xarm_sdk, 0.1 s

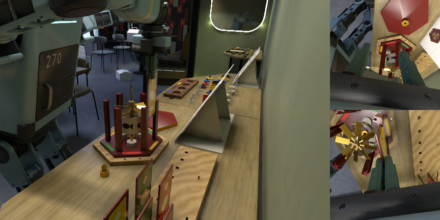R 423 -58 291, 0 -1 -100, 96 -29 0, 3. L 357 353 319, -13 -40 -91, 95 -32 1, 50. Base. Camera 533 -796 468, -7 93 -37, 99 10 4
right.set_servo_cartesian([423.2, -58.2, 291.4, -180.0, 0.7, 73.2])
right.set_gripper_position(22)
left.set_servo_cartesian([357.3, 353.1, 319.4, 179.5, 24.9, 70.9])
left.set_gripper_position(389)
base.move(0.0, 0.0, 0.0)

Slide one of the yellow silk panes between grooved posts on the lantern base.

right.set_servo_cartesian([422.3, -58.7, 245.3, -180.0, 0.6, 73.3])
right.set_gripper_position(2)
left.set_servo_cartesian([357.2, 353.1, 319.7, 179.5, 24.9, 70.9])
base.move(0.1, 0.0, 0.0)
